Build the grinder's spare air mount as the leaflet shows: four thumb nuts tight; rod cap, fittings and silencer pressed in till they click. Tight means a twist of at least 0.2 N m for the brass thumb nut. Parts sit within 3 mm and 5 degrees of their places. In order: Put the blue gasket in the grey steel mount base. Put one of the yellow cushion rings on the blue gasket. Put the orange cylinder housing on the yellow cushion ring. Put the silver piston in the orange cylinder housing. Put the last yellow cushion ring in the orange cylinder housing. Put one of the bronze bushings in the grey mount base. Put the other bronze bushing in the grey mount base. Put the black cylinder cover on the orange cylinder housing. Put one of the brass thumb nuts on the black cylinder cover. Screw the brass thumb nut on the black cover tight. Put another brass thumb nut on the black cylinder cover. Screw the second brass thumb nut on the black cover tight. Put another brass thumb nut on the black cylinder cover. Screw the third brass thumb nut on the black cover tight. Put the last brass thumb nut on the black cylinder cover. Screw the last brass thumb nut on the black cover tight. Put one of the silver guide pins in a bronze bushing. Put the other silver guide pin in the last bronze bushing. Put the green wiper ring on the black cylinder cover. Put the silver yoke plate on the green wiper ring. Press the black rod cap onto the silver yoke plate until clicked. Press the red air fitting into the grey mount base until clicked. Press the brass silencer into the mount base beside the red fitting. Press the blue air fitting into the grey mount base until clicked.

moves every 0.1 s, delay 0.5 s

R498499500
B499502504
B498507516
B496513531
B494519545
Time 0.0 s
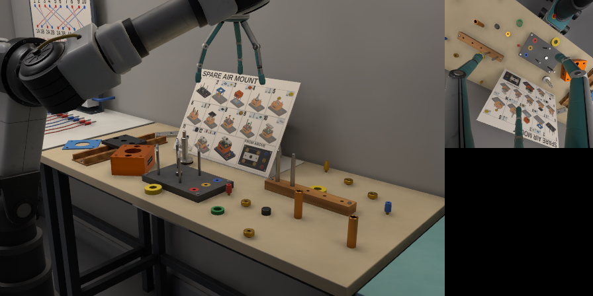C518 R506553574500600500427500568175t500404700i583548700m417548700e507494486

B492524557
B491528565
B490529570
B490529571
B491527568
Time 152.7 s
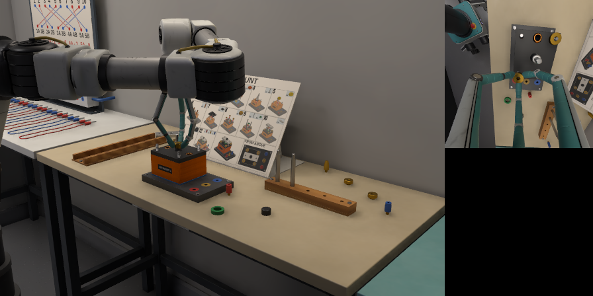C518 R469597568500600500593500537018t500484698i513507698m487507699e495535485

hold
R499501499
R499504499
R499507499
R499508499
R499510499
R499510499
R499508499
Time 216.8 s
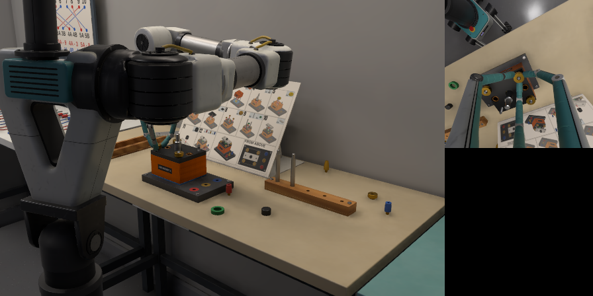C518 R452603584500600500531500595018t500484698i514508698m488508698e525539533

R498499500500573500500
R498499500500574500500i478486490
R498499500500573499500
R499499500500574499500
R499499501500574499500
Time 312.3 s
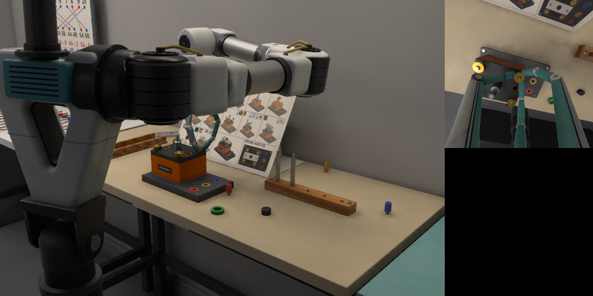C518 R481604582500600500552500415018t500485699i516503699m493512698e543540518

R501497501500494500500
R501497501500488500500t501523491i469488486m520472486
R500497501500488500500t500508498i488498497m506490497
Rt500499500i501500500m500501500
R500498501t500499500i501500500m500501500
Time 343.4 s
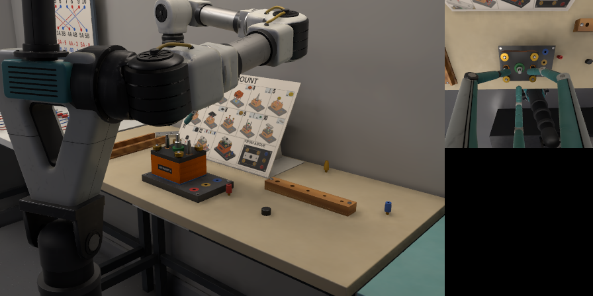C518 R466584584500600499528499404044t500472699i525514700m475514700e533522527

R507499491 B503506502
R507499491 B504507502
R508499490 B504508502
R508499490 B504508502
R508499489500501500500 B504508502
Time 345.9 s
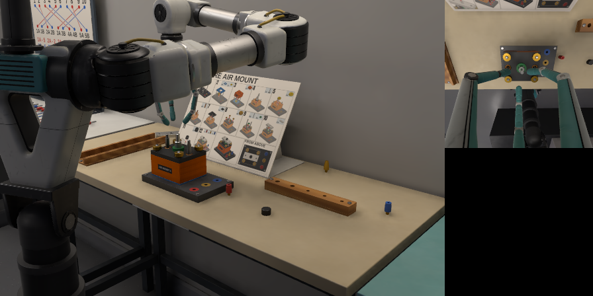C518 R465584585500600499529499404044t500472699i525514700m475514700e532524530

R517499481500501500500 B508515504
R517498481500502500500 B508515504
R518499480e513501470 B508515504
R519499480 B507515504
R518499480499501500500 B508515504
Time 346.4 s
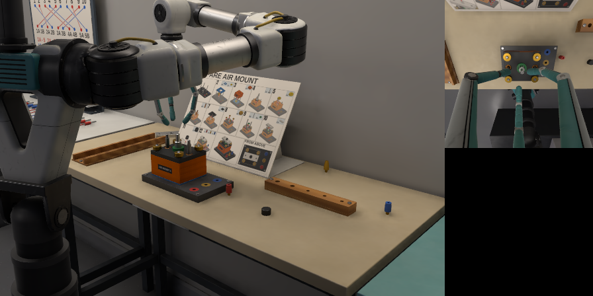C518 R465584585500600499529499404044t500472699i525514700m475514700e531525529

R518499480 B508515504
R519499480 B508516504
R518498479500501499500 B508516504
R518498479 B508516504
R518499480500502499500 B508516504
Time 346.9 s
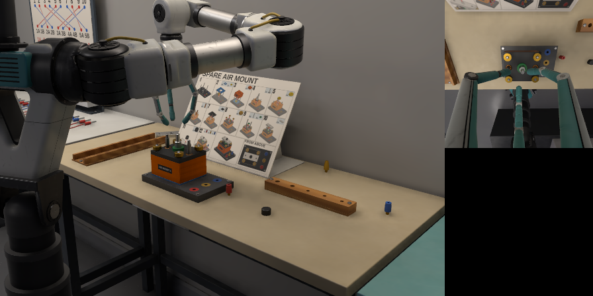C518 R465584585500600499529499404044t500472699i525514700m475514700e529525527

R519499479 B508516504
R519499479 B508516504
R519499479500501500500 B508516505
R519499479 B508515505
R519499479500501500500 B508515504
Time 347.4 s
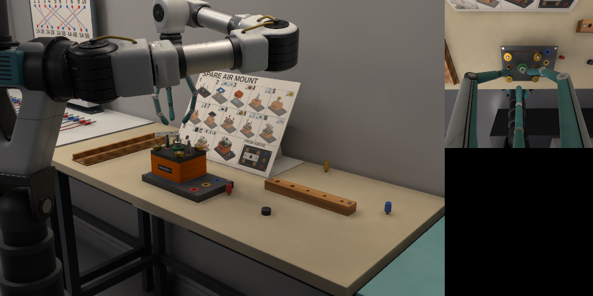C518 R465584585501600499529499404044t500472699i525514700m475514700e526527525

R519499479 B508516504
R519499479500502500500 B508516504
R518498480 B508516504
R518499479 B508516504
R519499479499501500500 B508516504
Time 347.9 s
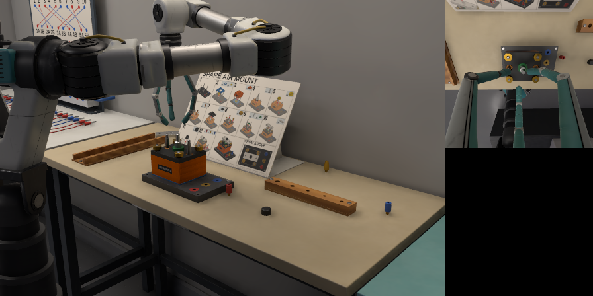C518 R465584585501600499529499404044t500472699i525514700m475514700e521529521

R518499479 B508515504
R519499480500501500500 B508515504
R518499480500501500500 B508515504
R518498480 B508515504
R517498480500501499500 B508515504
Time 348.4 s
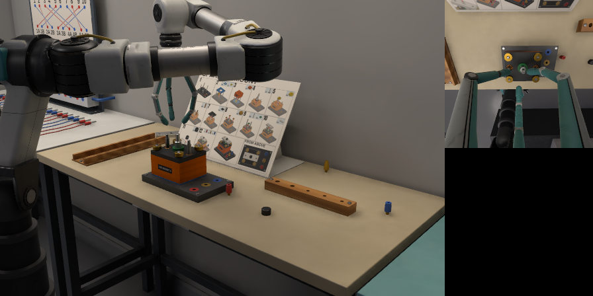C518 R464584585500600499529499404044t500472699i525514700m475514700e515531517

R518498480 B507515504
R518499480500502499500 B507515504
R517499481 B507515504
R517499482 B508514504
R516499482500501500500 B507514504
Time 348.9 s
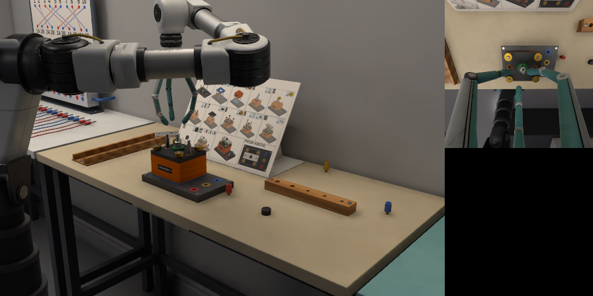C518 R465584586500600499529499404044t500472699i525514700m475514700e508533513

R517499482 B507514504
R516498481500501500500 B507514504
R516498482e494508473 B507513503
R516499483499501500500 B507513503
R515499483 B506513503
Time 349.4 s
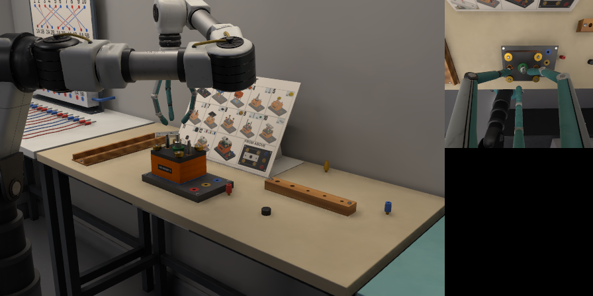C518 R464584586501600499529499404044t500472699i525514700m475514700e500534509

R514499484500501500500 B506512503
R513498483 B506512504
R514499484500501499500 B506512504
R514499485 B506512503
R513499485500501500500 B506511503
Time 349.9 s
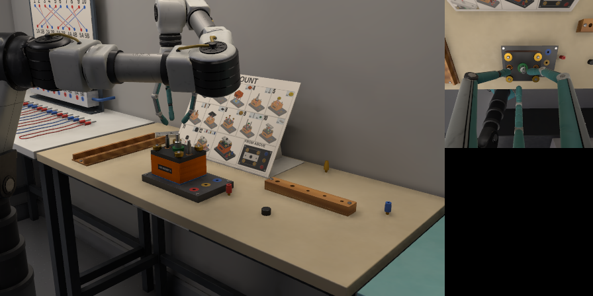C518 R465584586500600499529499404044t500472699i525514700m475514700e492537506

R513498485500501500500 B506510503
R513498485 B505510503
R512499486 B505510502
R511499487500501500500 B505510502
R510499488 B505510502
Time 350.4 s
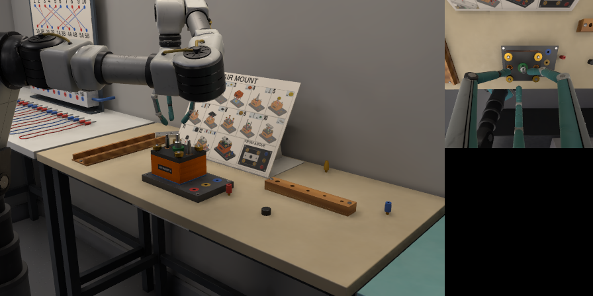C518 R464584586500600499529499404044t500472699i525514700m475514700e484539505

R510499488 B505509503
R509498488500501499500e493505486 B504508503
R510499488e493507487 B504508502
R509499489 B504508502
R508499490 B504507502
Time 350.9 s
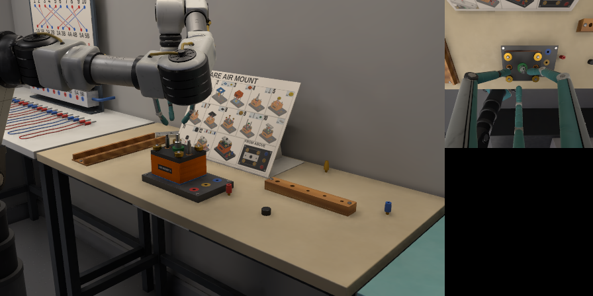C518 R464584585500600499529499404044t500472699i525514700m475514700e477540503

R508498491 B503507502
R508498491500501500500 B503507501
R507498491 B503506501
R505499492 B503505502
R505499493 B503505502
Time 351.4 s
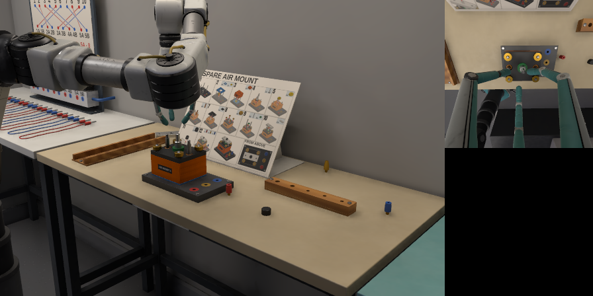C518 R464584585501600499529499404044t500472699i525514700m475514700e471542503

R505499493 B503505501
R504499494 B502504501
R503499494 B501503501
R503499495 B501503501
R503499495 B502503501
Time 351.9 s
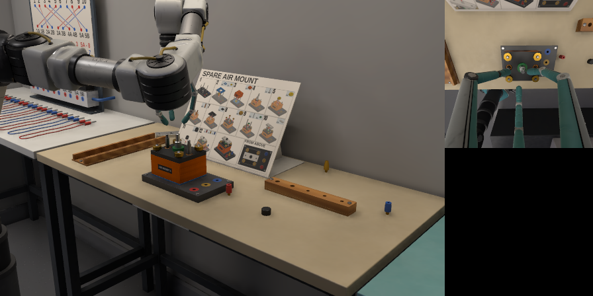C518 R465584585500600499528499404044t500472699i525514700m475514700e467542503

R502498497 B502503500
R501498497
B500501500
hold
R500499499
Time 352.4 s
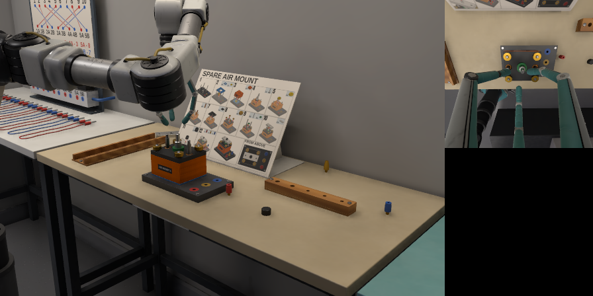C518 R465584585500600499529499404044t500472699i525514700m475514700e464542503

hold
hold
R490493519e509486515
R481489539500501500500t500497500i502501500m498501500e518472532
R473491558t500492500i507504500m493504500e525466551
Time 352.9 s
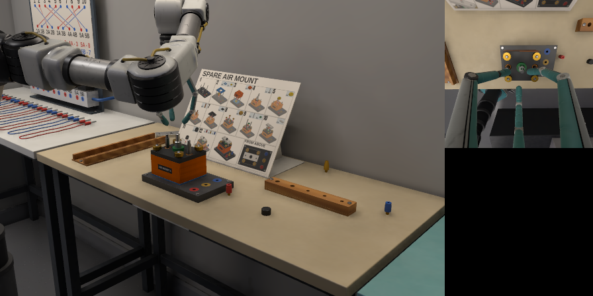C518 R465584585500600499529499404044t500472699i525514700m475514700e463543502

R469498567500502500500t500487500i511507500m489506500
R467504570t500487500i511507500m489506500
R468508570t500492500
R470509570501501500500
R473510571501502500500e512505574
R476510572e507504573
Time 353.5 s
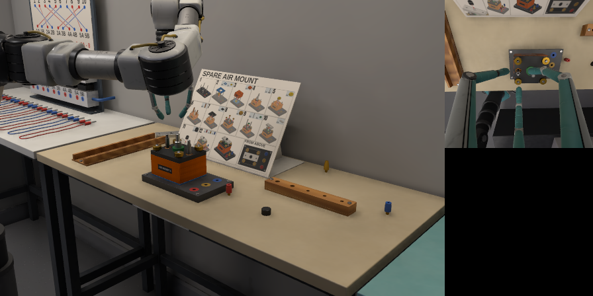C518 R459582599501600498528498404060t500464699i531518700m469518700e470534516

R481510573e501503572
R486510573501501500500e497502568
R491510574
R496510574502502500500
R500510574
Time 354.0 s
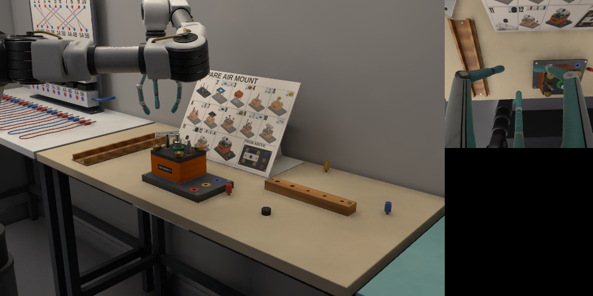C518 R448586627500600498525498403075t500456699i538522700m462522700e477535548

R504510574
R507512574501501499500
R510516572501502499500
R511522570
R511531564
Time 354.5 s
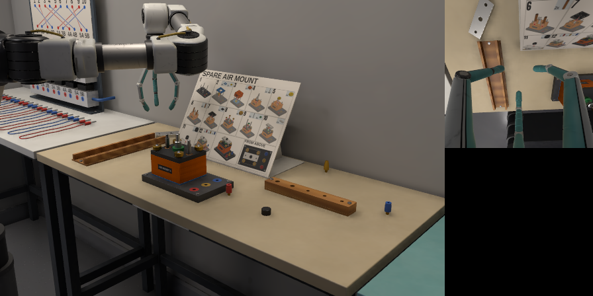C518 R445590657499600499524499403075t500456699i538522700m462522700e474536576

R509541557502501499500
R507553544502502499500
R505560531
R504549517
R502532507
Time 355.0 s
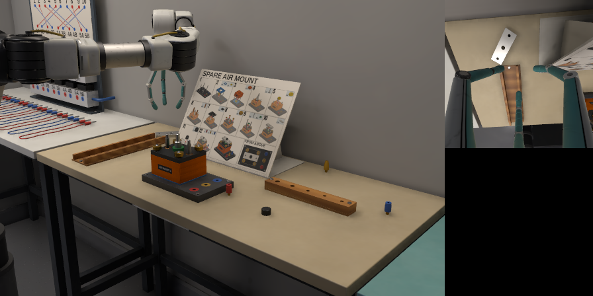C518 R449598686499600498522499402075t500456699i538522700m462522700e464538600

hold
hold
R499501499
hold
hold
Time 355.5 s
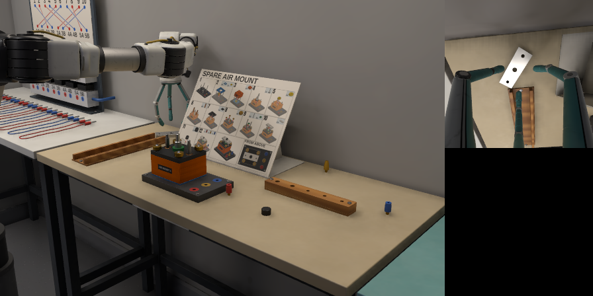C518 R452617699500600499520499402075t500456699i538522700m462522700e457545609

hold
R497504498
R495511497500501500500
R495518497
R496522498
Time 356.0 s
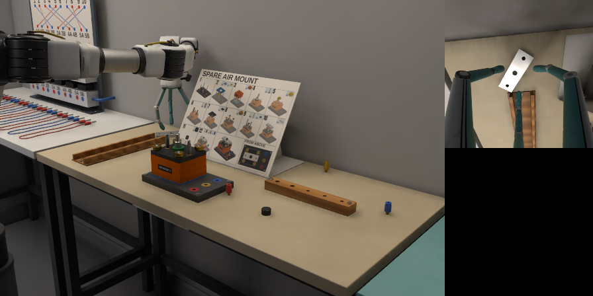C518 R452619699500600500520500402075t500456699i538522700m462522700e457546609

R498518499
R498512499t500503500i497498500m503499500
Rt500508500i493496500m507496500
R498502499t500512500i489494500m511494500
Rt500512500i489494500m511494500
Rt500499500i489493500m511493500
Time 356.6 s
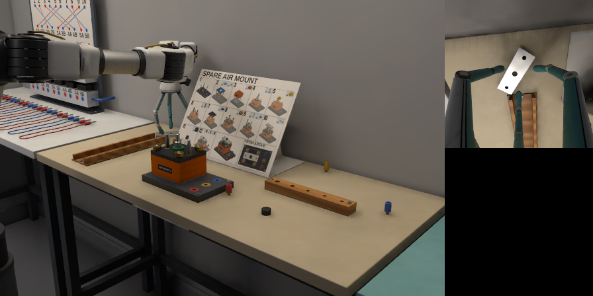C518 R451625698500600500519500402075t500456699i538522700m462522700e457549609

Ri501499500m511492500
Ri503500499m511491499
Rm511491499
Rt500506499i492495498m505495498
Rt500516496i480488495m513490494
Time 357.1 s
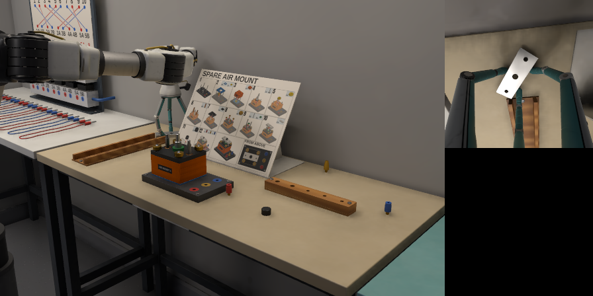C518 R451627699500600500519500402055t500464700i528518700m472518700e457550609

Rt500525494i472484491m522485490
Rt500526494i479485492m522482490
Rt500526494i489484495m516480492
R500497499t500523495i497483497m507479494
Ri499483498m504478495
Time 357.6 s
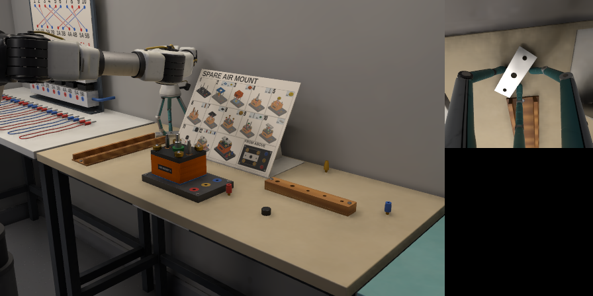C518 R451628698500600500519500402047t500460700i524514699m482513700e457550609

Rt500524495i499482497m503477495
Ri499483497m501478495
hold
Ri501483497m499478495
hold
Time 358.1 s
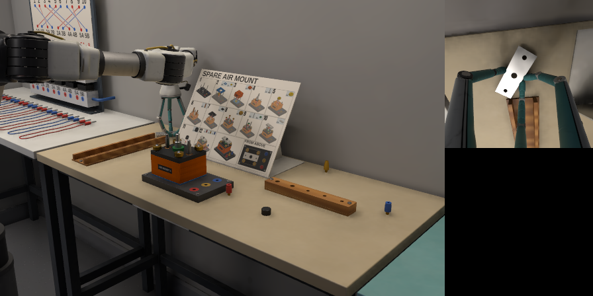C518 R451628698500600500519500402033t500461699i510512696m494512696e457550609

Rt500527494i503483498m498478496
R498496499
R498492499
R498478497500502500500
R498458494500507500500
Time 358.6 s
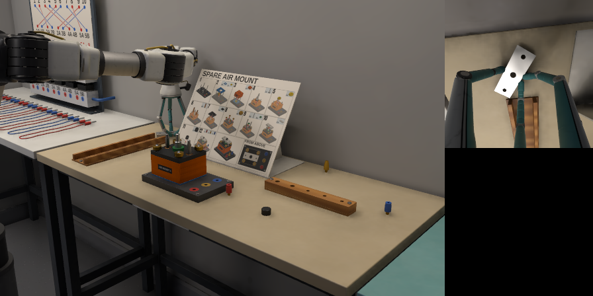C518 R451628698500600500519500402032t500459699i510509696m493510696e457550609

R497441486501511500500
R495434476500515499500e515472481
R493437464500516499500e519476473
R491444452500517500500e523480463
R489455442500517500500
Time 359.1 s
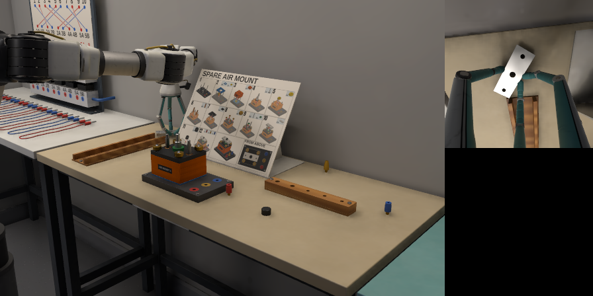C518 R451624698500600500518500402032t500458699i511508696m493509696e458548608

R488465435500516500500i503484498m498480497
R487474430499515500500
R487481428499514500500
R489485426499514501500
R492487425499514501500
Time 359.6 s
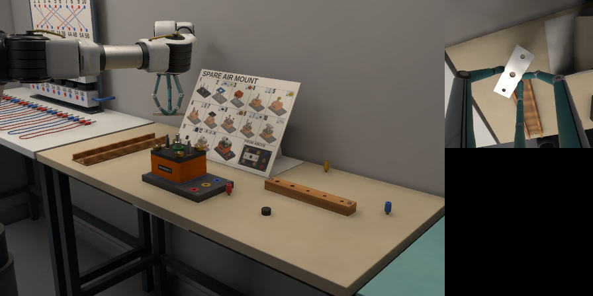C518 R449601687501600501498501400032t500458699i511508696m493509696e466539597

R495488424499514501500
R499488425499514500500
R503488425500514500500
R508488426500514500500
R512488426500514501500
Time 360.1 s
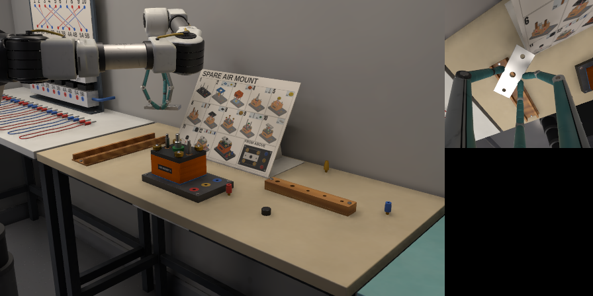C518 R445592660501600501478502403032t500458699i511508696m493509697e474537574

R516488427499514501500
R519488428499514500500e486495420
R522489429499514500500e480497420
R525489430500514500500e474500419
R526491430500514500500
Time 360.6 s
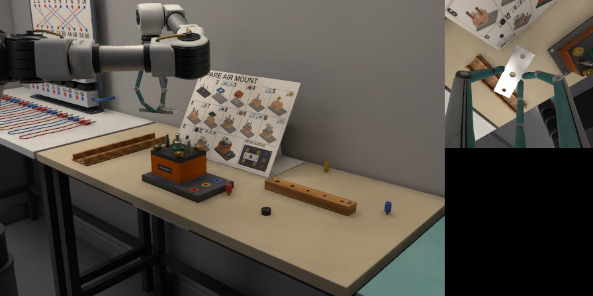C518 R446588630502600502460502409032t500458699i511508696m493509697e477535545

R526496431500514500500t500529493i504484498e461491420
R525503433500515500500
R521508445500513500500
R512510465499509500500
R505510483
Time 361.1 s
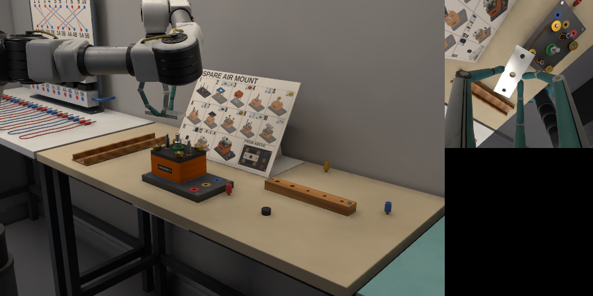C518 R455584602501600502443502418032t500458699i511508696m493509697e469533513

R501508495
R500505499
hold
hold
R499499500
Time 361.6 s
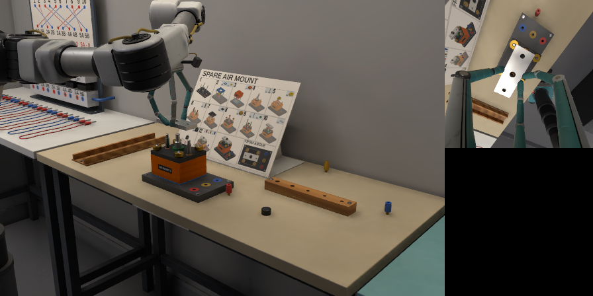C518 R464587581501600502430502429032t500458699i511508696m493509696e456530492

hold
hold
R499499500501500499500
R498499500
R498500500
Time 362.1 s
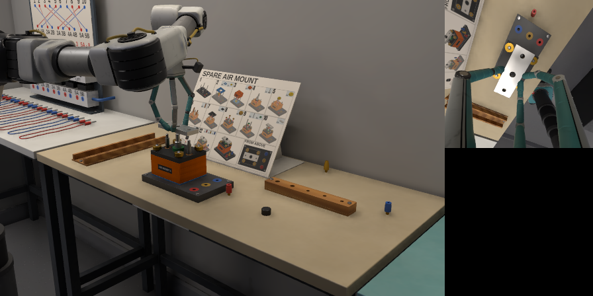C518 R464589580501600501429501430032t500458699i511508696m493509696e456530492

R497502500
R497504500500500499500
R497505500
R497507500
R498508500
R498510500
R499510500
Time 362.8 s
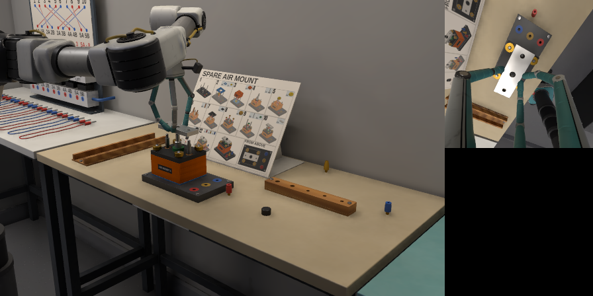C518 R464590580502600502429503430032t500458699i511508696m493509696e455530491

R499511500e499504499
R499511500
hold
hold
hold
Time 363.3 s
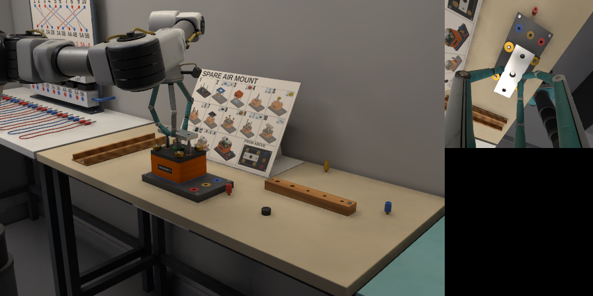C518 R464594580503600501429503430032t500458699i511508696m493509696e455530491

hold
hold
R499500500t500522496i499494499m502492498
Rt500508499i501496499m500495499
Rt500499500i501500500m499500500
